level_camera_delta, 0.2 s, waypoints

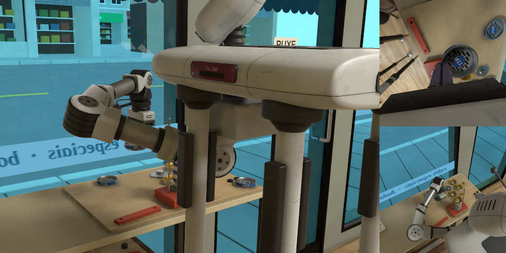R -163 358 1347, 0 100 0, -58 0 81, 3. Base. Camera 583, 0 21 98, 100 -1 0

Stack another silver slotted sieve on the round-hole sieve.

R575456533500500499497 B500500500
